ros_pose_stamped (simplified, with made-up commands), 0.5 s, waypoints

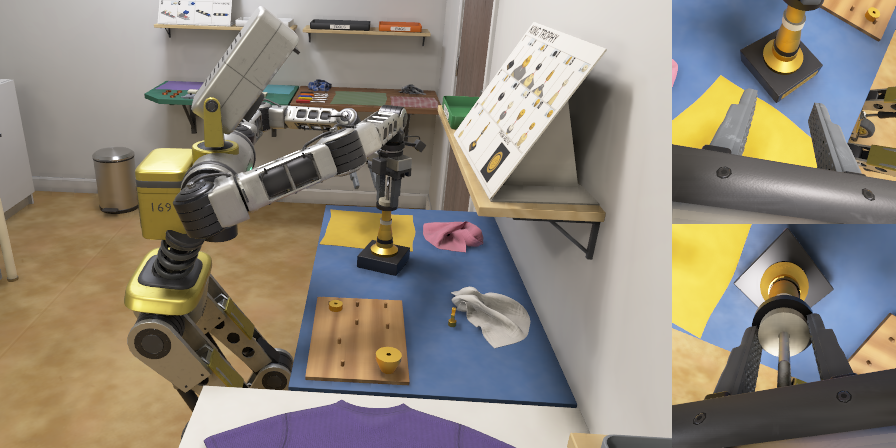R 445 128 185, 0 0 -100, 60 -80 0, 41. L 400 274 174, 23 -73 -64, -96 -29 0, 47. Base. Camera 284 -1310 751, 2 91 -41, 100 -1 2
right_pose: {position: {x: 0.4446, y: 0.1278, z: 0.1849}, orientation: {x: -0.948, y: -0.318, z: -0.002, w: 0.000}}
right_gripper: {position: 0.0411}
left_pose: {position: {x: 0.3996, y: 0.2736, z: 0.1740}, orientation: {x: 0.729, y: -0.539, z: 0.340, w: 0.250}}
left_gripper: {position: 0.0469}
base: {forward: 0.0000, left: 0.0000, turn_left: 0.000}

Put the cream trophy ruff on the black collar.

right_pose: {position: {x: 0.4453, y: 0.1249, z: 0.1828}, orientation: {x: -0.950, y: -0.312, z: 0.000, w: 0.000}}
right_gripper: {position: 0.0348}
left_pose: {position: {x: 0.4001, y: 0.2737, z: 0.1738}, orientation: {x: 0.729, y: -0.539, z: 0.340, w: 0.250}}
base: {forward: -0.0001, left: -0.0001, turn_left: 0.000}
